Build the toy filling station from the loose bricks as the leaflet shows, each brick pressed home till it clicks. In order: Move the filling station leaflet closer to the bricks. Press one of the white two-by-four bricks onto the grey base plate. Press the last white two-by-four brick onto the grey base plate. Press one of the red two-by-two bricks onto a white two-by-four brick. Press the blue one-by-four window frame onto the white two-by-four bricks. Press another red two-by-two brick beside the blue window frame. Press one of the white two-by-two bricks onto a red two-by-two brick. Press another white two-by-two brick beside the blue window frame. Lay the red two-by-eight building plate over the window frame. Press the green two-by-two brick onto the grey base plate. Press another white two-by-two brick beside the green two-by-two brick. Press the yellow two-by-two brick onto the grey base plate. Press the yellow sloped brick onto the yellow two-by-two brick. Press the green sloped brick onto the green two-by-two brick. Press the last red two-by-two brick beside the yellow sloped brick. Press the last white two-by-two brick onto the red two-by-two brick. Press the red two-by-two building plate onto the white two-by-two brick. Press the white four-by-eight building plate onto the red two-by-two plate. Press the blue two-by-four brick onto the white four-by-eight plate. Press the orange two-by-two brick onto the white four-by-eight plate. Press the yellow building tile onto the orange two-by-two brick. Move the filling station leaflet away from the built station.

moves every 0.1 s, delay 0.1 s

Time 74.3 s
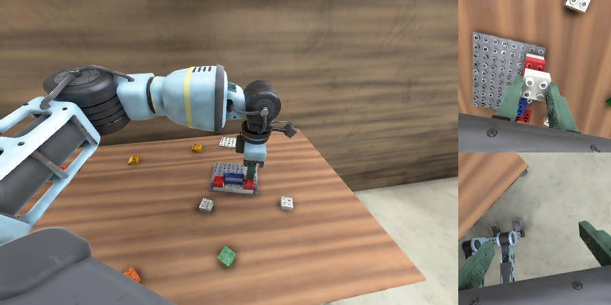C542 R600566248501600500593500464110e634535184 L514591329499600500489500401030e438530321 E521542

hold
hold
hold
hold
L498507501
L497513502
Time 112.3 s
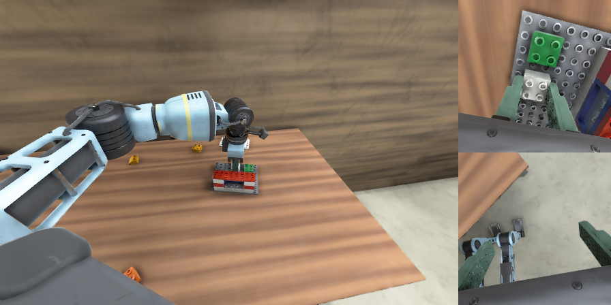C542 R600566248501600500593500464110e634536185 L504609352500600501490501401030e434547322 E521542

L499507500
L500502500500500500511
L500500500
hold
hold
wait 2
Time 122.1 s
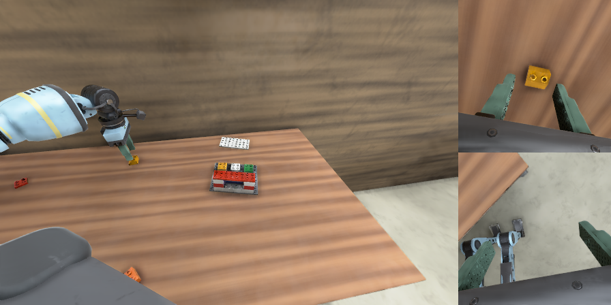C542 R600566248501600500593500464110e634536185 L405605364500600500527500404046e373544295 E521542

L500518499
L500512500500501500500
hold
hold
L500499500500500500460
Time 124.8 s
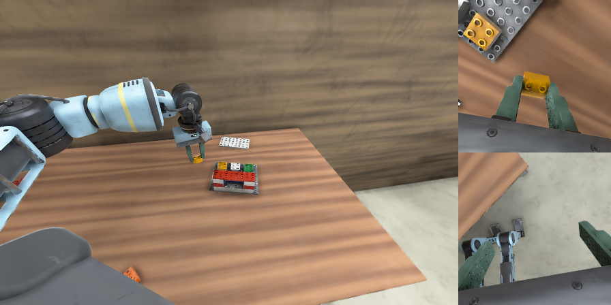C542 R600565248501600500593500464110e634536185 L472600355500600500406500466030e404542316 E521542

L545498493500529500500
L537501494500524500500
L528504496500517500500
L514503498500509499500
L504502500
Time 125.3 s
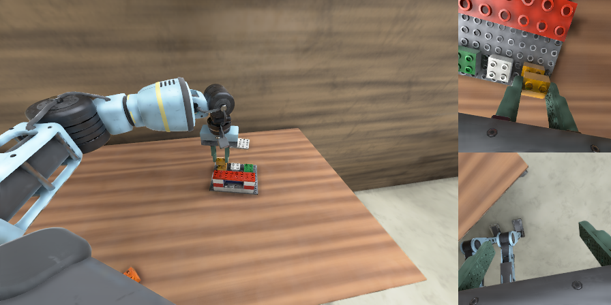C542 R600565248501600500593500464110e634536185 L492600352500600500400500509030e421542321 E521542

L500500500
L500500500
L500500500
L500504500500501501500
L500508500
L500509500
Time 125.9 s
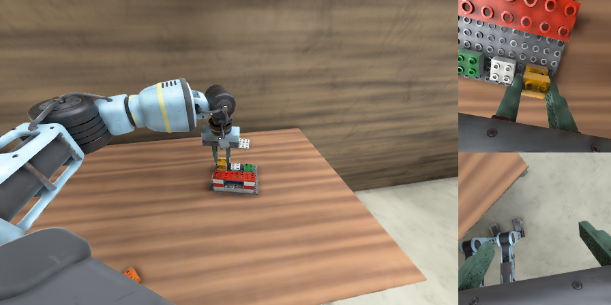C542 R600565248501600500593500464110e634536185 L492601352500600500401500511030e422543321 E521542

L499507500
hold
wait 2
L499500500
L499499500
L499500500
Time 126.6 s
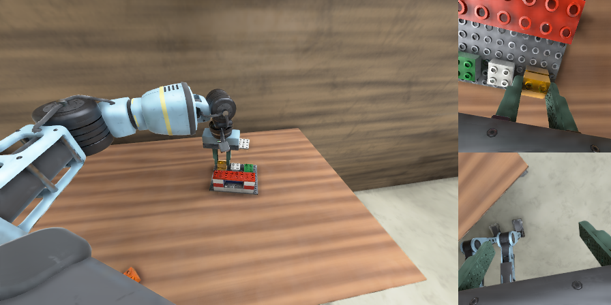C542 R600565248501600500593500464110e634536185 L492603352500600500401500511030e422544321 E521542

L500502500
hold
hold
L500506500
L499510500
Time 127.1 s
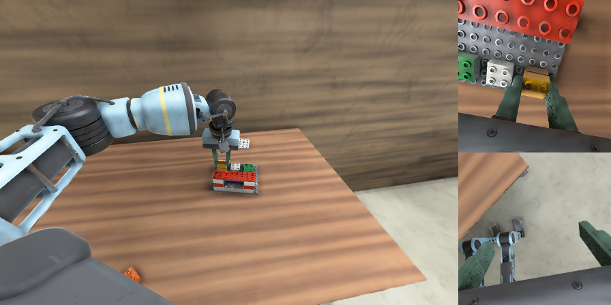C542 R600565248501600500593500464110e634536185 L492603352500600500401500511030e422544321 E521542

L499512500499500501500
L499514500
hold
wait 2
L499507500
L500502500500500500511
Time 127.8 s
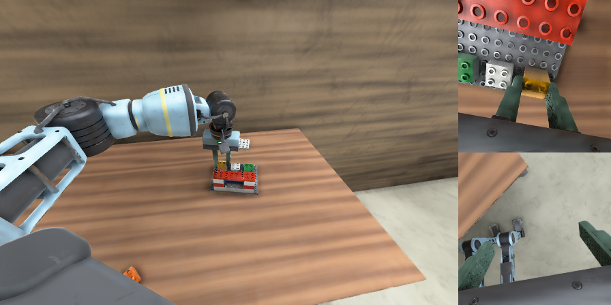C542 R600565248501600500593500464110e634536185 L492604352499600500401499511030e423545321 E521542

L500501500
hold
hold
hold
hold
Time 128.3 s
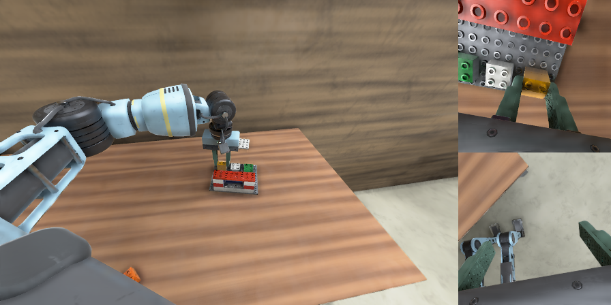C542 R600565248501600500593500464110e634536185 L492604352499600500401499511034e422545321 E521542

hold
L500499500
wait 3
L499489500
L496479499500499500512e495487499
L484479494500497500500
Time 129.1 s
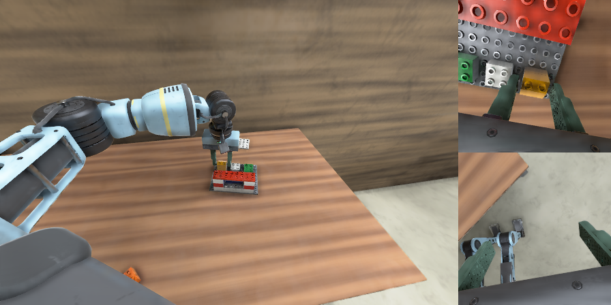C542 R600565248501600500593500464110e634536185 L492603352499600500401499511041e422544321 E521542

L469487489500496500500
L457496486500494500500
L451500484500493500500
L450503482499493500500
L452503483499494500500
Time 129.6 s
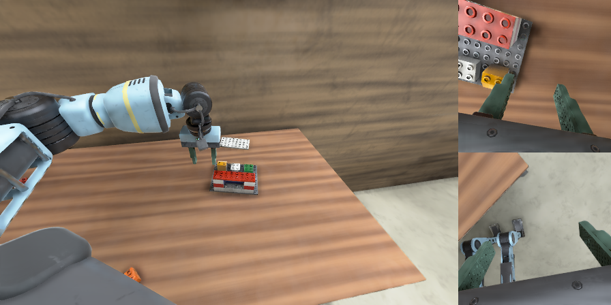C542 R600566248500600500593500464110e634536185 L475597346500600501400500502053e404541316 E521542

L459503486500495500500
L470502489500496500500
L484502494
hold
L500500500
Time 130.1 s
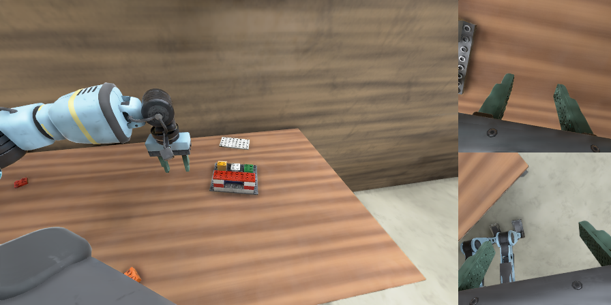C542 R600566248500600500593500464110e634536185 L456598339500600501400500494053e387542307 E521542

L500500500
hold
hold
B500498503
B500493510
B500486520
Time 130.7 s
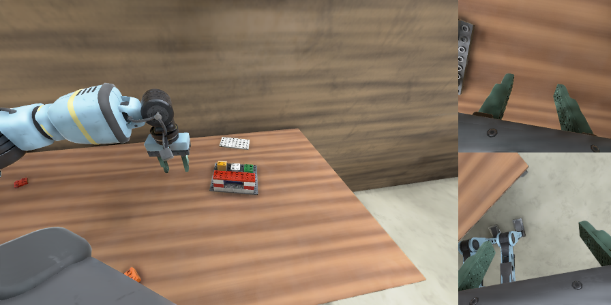C542 R600566248501600500593499464110e634536185 L456599339500600500400500494053e387542307 E521542

B501478530
B501472537
B502469542
B502468544
B502469542
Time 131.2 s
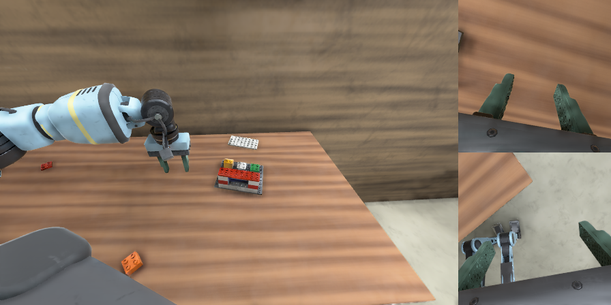C542 R600566248501600500593500464110e634536185 L456598339500600500400500494053e387542307 E521542

B501472538
B501477532
B501483523
B500491512
hold
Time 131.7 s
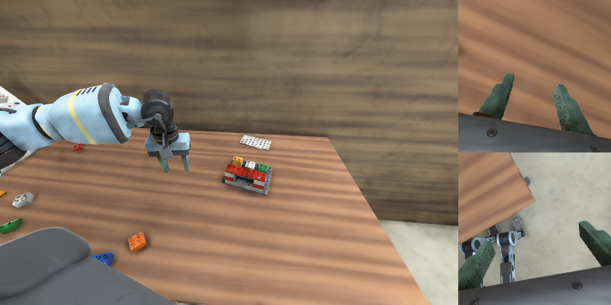C542 R600566248500600500593500464110e634536185 L456598339500600501400500494053e386542307 E521542

hold
hold
hold
hold
hold
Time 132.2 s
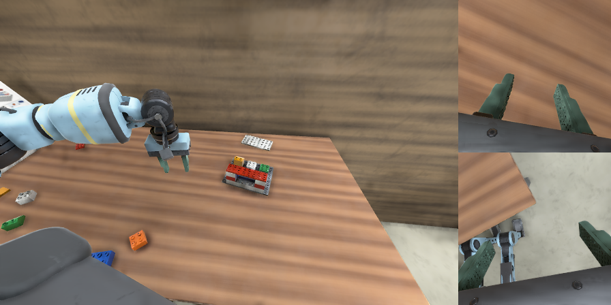C542 R600566248501600500593500464110e634536185 L456599339500600500400500494053e387542307 E521542

hold
L489500496500498500500
L476501492500497500500
L462501487500495500500
L454501484500494500500
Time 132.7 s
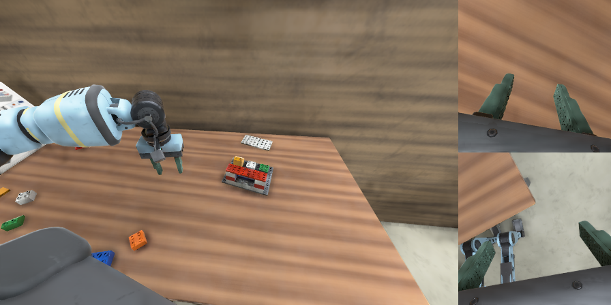C542 R600566248500600500593500464110e634536185 L449599337500600501400500491053e382542304 E521542

L450501482500493500500
L450501482500493500500
L450501483500493500500
L450501483499493500500
L449502482499493500500
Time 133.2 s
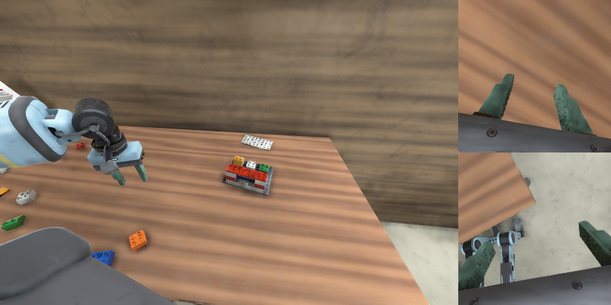C542 R600566248500600500593500464110e634536185 L423599328500600501402500478053e363543283 E521542

L450502482500493500500
L450501482500493500500e482500454
L450501483500493500500
L450501483500493500500
L450501482499493501500
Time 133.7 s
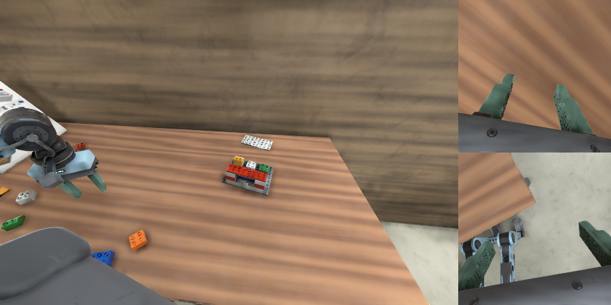C542 R600566248500600500593500464110e634536185 L396600318501600501406501466053e352542257 E521542

L451501482499494501500e495500460
L451501482500494500500e498502463
L450501483500493500500e499501464
L449502482500493500500e501498468
L450503483500493500500e502499473
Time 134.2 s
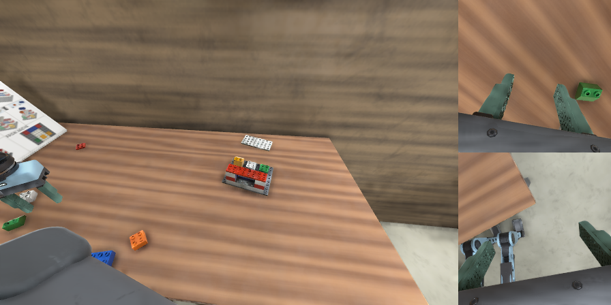C542 R600566248501600500593500464110e634536185 L369601309500600500411500454053e350543236 E521542

L452504483500493500500e502501477
Re500500500 L461506486500494501500e502501484
L473508491500496501500e501499492
L486505495e501500496
Le500499499
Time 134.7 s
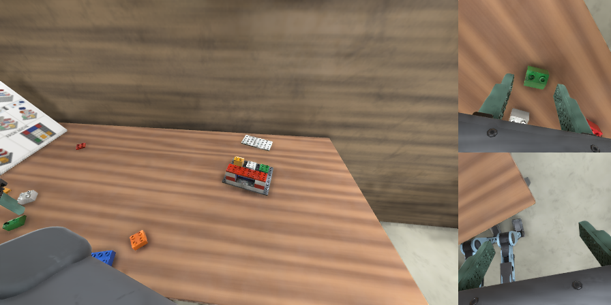C542 R600566248501600500593500464110e634536185 L349604302500600500416500446053e351543226 E521542

Re500502501
hold
hold
hold
hold
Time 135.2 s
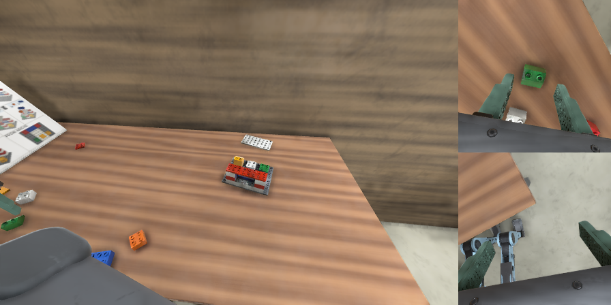C542 R600566248500600500593500464110e634536185 L348603301500600500416500446053e351543225 E521542

L500508501500500500491
L500515501500501500500
L500518501
L501516501
L501510501
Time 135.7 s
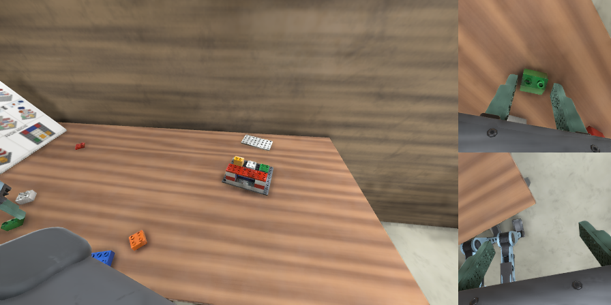C542 R600566248501600500593500464110e634536185 L348609302500600500416500446044e351543226 E521542

hold
hold
L500500500500500500460
L500500500500500500460
L500500500500500500460
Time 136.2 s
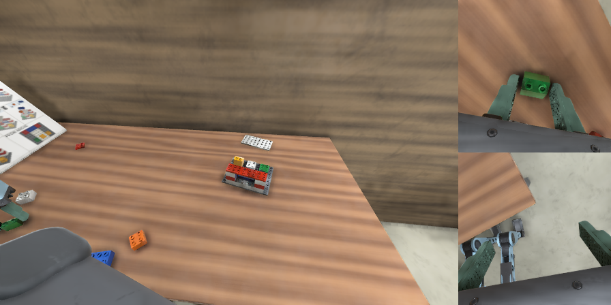C542 R600566248501600500593500464110e634536185 L348611302500600500416500446034e351543226 E521542

hold
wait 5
L501487500500501500500
L503472500500502500500
L510459502500504500500e500496500
L518454505500506500500e500496504
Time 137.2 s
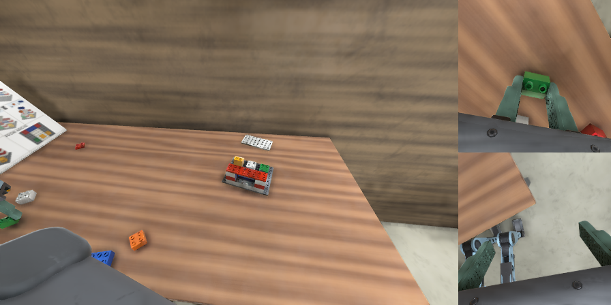C542 R600566248501600500593500464110e634536185 L349605302500600500415500448030e351541226 E521542

L532460509500507500500e499496512
L544473511499508500500e498497519
L551485514499508500500e497499524
L553496514499507499500e498501529
L554499515500507499500e499500531
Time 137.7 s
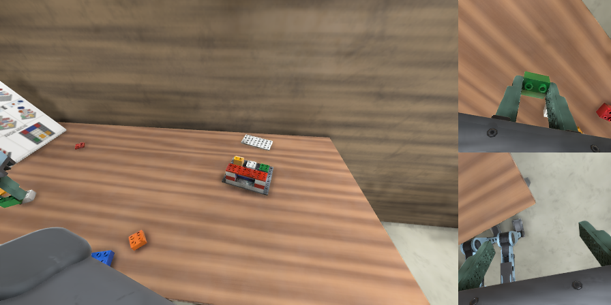C542 R600565248501600500593500464110e634536185 L367588307499600500409499459030e350540233 E521542

L555500515500507500500e500500535
L555500514500507500500e503501541
L555500514500508500500e506502545
L555500515500508499500
L555500515500507499500
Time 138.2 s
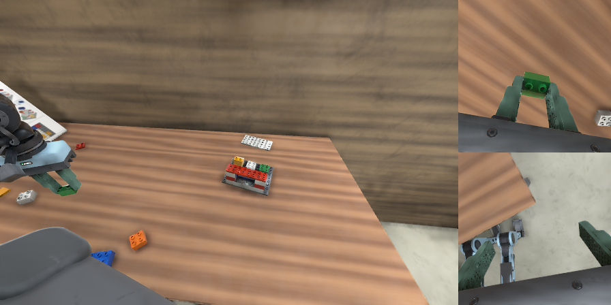C542 R600566248501600500593499464110e634536185 L397588314499600500404499472030e352541254 E521542

L555500514500507500500
L555500514500507500500
L555500515500507500500
L555500515501508499500
L554500514501508499500e534501546
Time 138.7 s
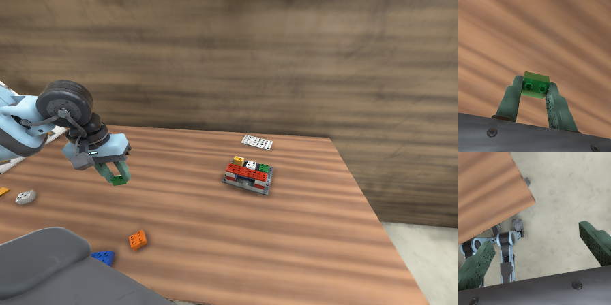C542 R600566248501600500593499464110e634536185 L426588322499600499401499485030e363542282 E521542

L554500514500507500500e539499545
L554499515500507500500
L555500514500507500500
L555500514500507499500
L555500514500508499500
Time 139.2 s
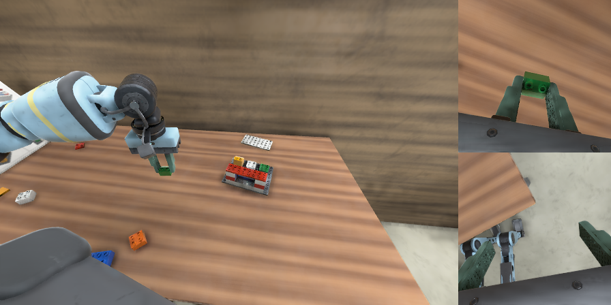C542 R600566248501600500593499464110e634536185 L456587330499600500400499498030e384542305 E521542

L555500515501508500500
L555500514501507500500e552498522
L554500514501507499500e551495517
L554499514500507499500
L555500514500507500500
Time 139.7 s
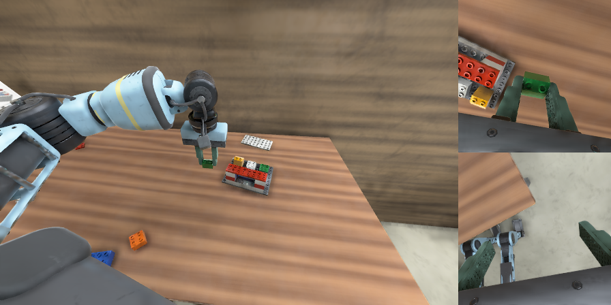C542 R600566248501600500593499464110e634536185 L485588338500600500401500512030e412542319 E521542

L555501514501508500500
L555501515501508499500
L553503514500507499500
L552512514500507500500
L547520513501507500500
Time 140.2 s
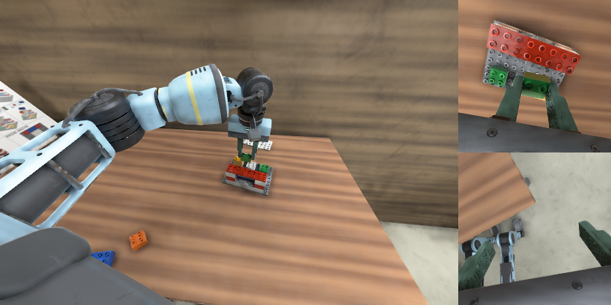C542 R600566248501600500593499464110e634536185 L515589345500600499403500526030e443541321 E521542

L532526509501506499500
L516527505501504499500
L504518503
hold
hold
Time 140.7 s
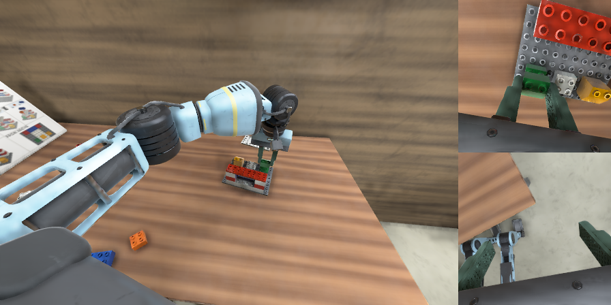C542 R600566248501600500593499464110e634536185 L530600349500600500406500534030e460546317 E521542

L500500500
L500501500
L500507501
L500513502
L500512501
L500507501
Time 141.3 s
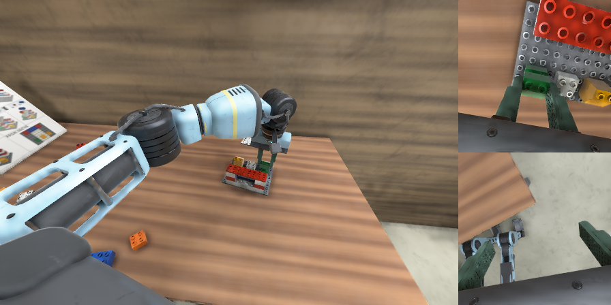C542 R600566248501600500593500464110e634536185 L530603350500600500406500534030e460548317 E521542

L500503500
hold
hold
L500506500
L499510500499501501500
L499513500
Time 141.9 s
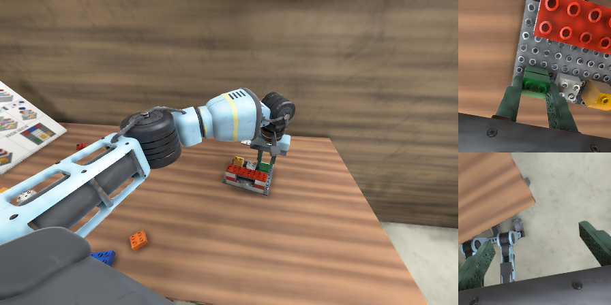C542 R600566248501600500593500464110e634536185 L530605350500600500406500534030e461549317 E521542

L499515500499500501500
L499514500
hold
hold
L499508500
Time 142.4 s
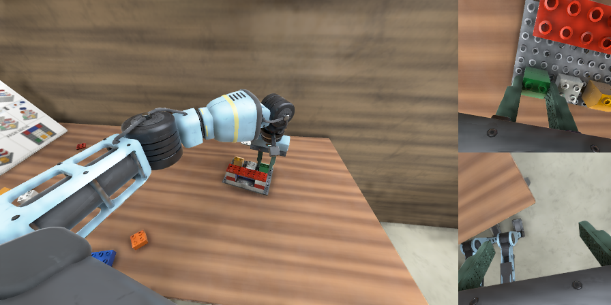C542 R600566249501600500593500464110e634536185 L530605351500600500406500535030e461549317 E521542

L500502500500500500511
L500501500
L500500500
hold
hold
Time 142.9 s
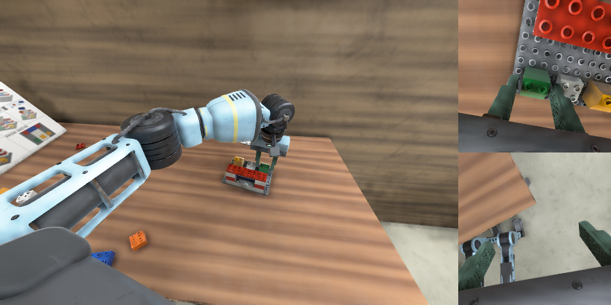C542 R600566248501600500593500464110e634536185 L530606350500600500406500535041e461549317 E521542

hold
L499487500500499500500
L495474499500498500512
L482468496500493500500
L466471493500488500500
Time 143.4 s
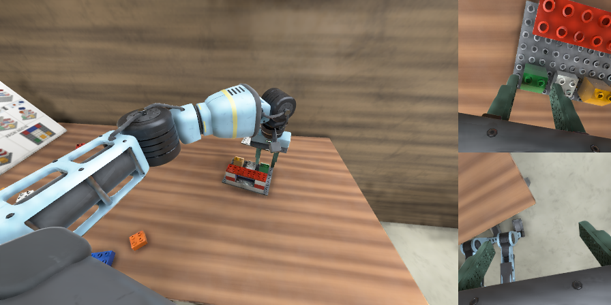C542 R600566248501600500593500464110e634536185 L529600350500600500406500533048e459546317 E521542

L454480491500486500500
L448490489500486501500
L445497489500485501500
L445500489499485500500
L445501488499485500500
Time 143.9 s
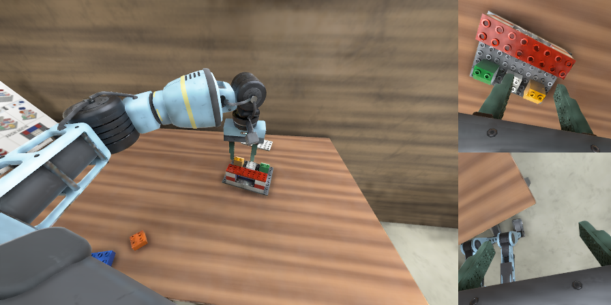C542 R600566248500600500593500464110e634536185 L506591345500600501400500509053e433543322 E521542

L445501488499485500500
L445501488500485501500e446498487
L446501489500486501500
L445500489499486500500
L445500489499485500500
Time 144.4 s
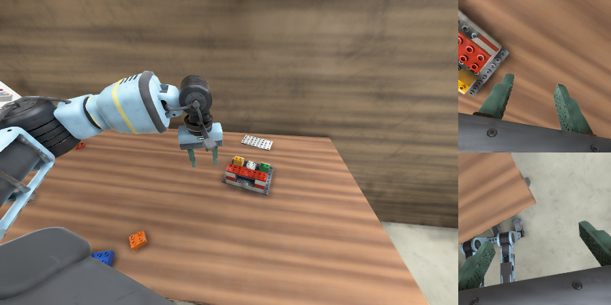C542 R600566248500600500593500464110e634536185 L476591338500600501402500482053e404543316 E521542

L446500488499485500500
L446500488500486500500
L446500489500486501500
L446501489499485501500
L446501488499485500500
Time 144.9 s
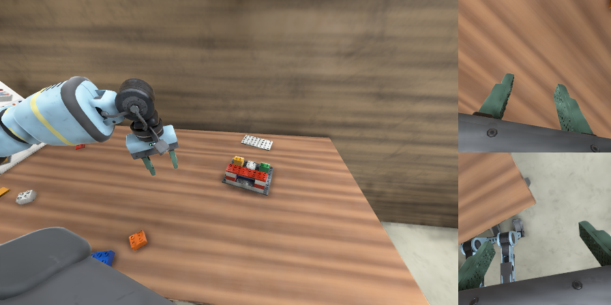C542 R600566248500600500593500464110e634536185 L447590332500600501410500456053e378543300 E521542

L446500488500486500500
L446500489500486500500
L446500489500485500500
L446500488500485500500
L447500488500486500500
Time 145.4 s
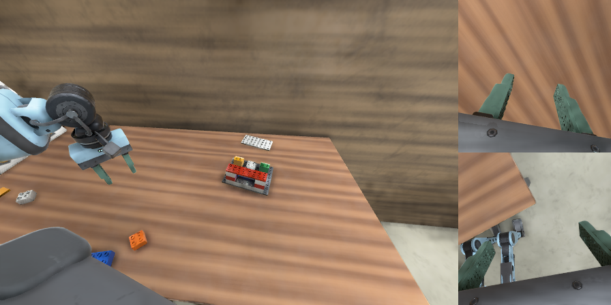C542 R600566248500600500593500464110e634536185 L418591326500600500425501433053e359542276 E521542

L446500488499486501500e484498457
L446500489499485501500e488501459
L446500489500485500500e491499460
L445501488500485500500e493499461
L446500488500486500500
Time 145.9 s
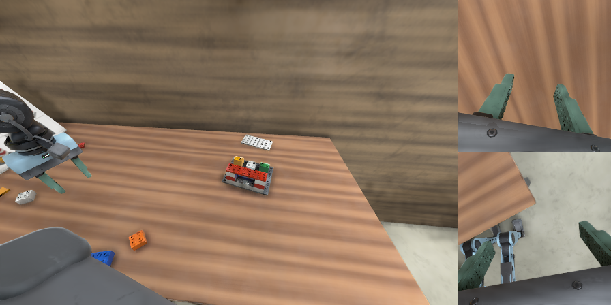C542 R600566248500600500593500464110e634536185 L389590320500600500446500416053e351540253 E521542

L446500489500486500500
L447500489500486501500
L447500489500485501500e500499480
L446500488500485500500e500502482
L447500488500486500500e500502488
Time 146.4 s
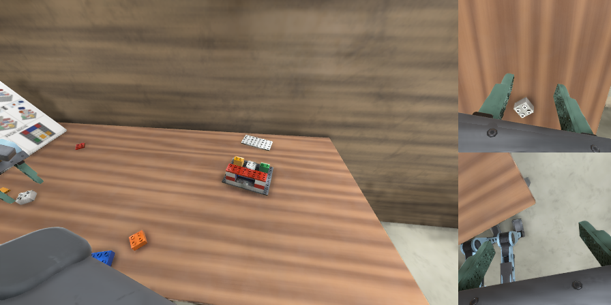C542 R600566248500600500593500464110e634536185 L360590313500600500471500404053e350539238 E521542

L446501489500486500500
L446501489500485501500
L446502488500485501500
L447504489500485500500e500502503
L450513490500486500500e500506506
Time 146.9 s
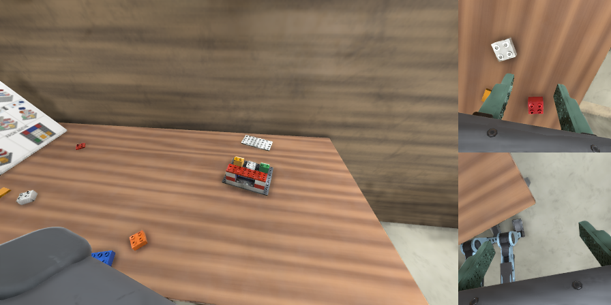C542 R600566248501600500593500464110e634536185 L331591307500600500498500400053e350539233 E521542

L456522491500486501500e499507510
L470527494500488501500
L485527497500492501500
L495517500500496501500
hold
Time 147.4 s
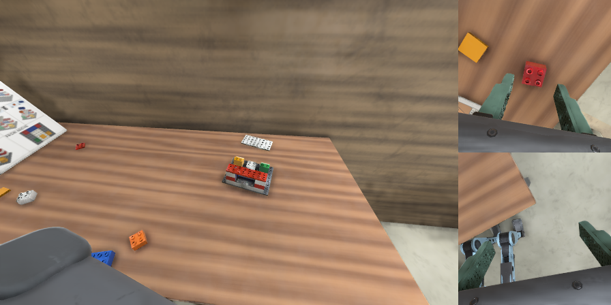C542 R600566248500600500593500464110e634536185 L311602303500600500520500402053e350541237 E521542

hold
hold
L500507500500501500491
L500514500
L501517501500501500500
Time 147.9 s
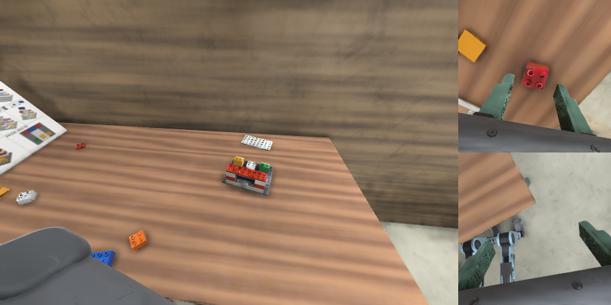C542 R600566248501600500593500464110e634536185 L311604303500600500521500402046e350542238 E521542

L501515501500501500500
L501510500
hold
hold
L499499500500500500460
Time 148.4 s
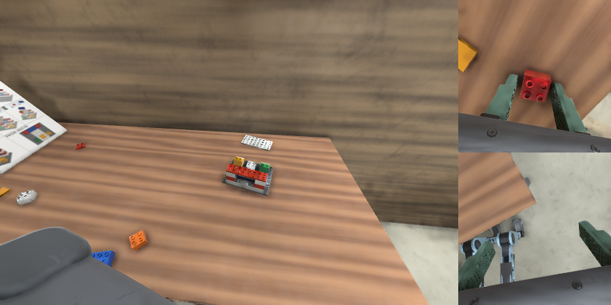C542 R600566248501600500593500464110e634536185 L311611303500600500520500402044e350543238 E521542

L499500500500500500460
L500500500500500500462
hold
hold
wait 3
L500488500e500500498
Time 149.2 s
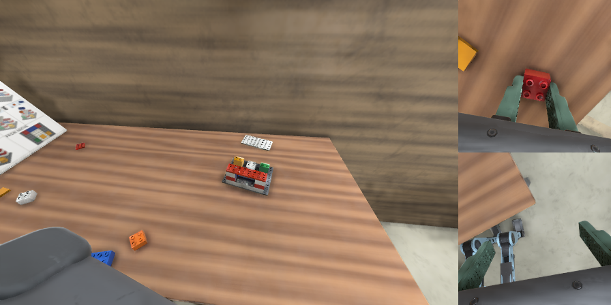C542 R600566248501600500593500464110e634536185 L311611303500600500520500402030e350543238 E521542

L502474500500501500500e500496496
L509461502500502500500e500494494
L518456504500503500500
L530461507500504500500
L541472510499504500500
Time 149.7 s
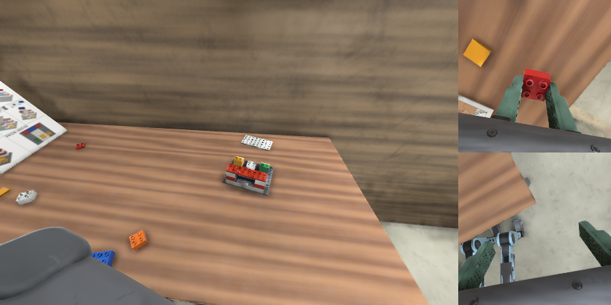C542 R600566248501600500593500464110e634536185 L315596304500600500517500402030e350540236 E521542

L548485512499504499500e500499499
L552494514500504499500e500502500
L553499514500504499500e500501503
L553500513500504500500e500499506
L552500513500504500500e500500512
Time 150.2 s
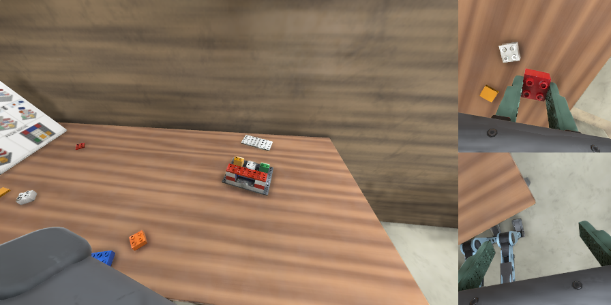C542 R600566248501600500593500464110e634536185 L340587310500600500510500400030e350538235 E521542

L553500514500503499500e500501516
L553500514500503499500e500502520
L553500513500504500500e501502524
L553500513500504500500e502501527
L553500513500504499500e503503530
